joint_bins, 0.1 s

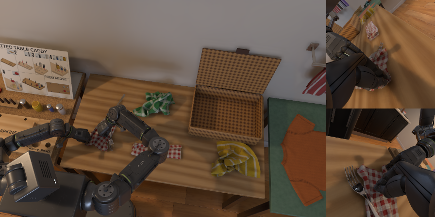R joints 66 35 -83 93 106 -71 -75, 430 -59 48, 0 0 -100, -57 82 0, 0, tips 11 42 102, 17 39 104, 3 43 106, -10 40 101, -23 43 92. L joints 36 42 -60 119 62 -63 -17, 381 46 31, 0 0 -100, -18 98 0, 0, tips 12 -36 105, 18 -44 106, 3 -43 106, -10 -38 102, -23 -40 92. Torso joints 694. Base. Camera -51 -435 1420, 45 6 -89, 15 -99 1

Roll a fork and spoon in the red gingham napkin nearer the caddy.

128 128 128 128 128 127 128 0 128 129 128 127 127 128 128 128 128 128 128 128 128 128 128 128 128 128 128 128 128 128 0 128 128 128 128 128 128 128 128 128 128 128 128 128 128 128 128 128 128 128
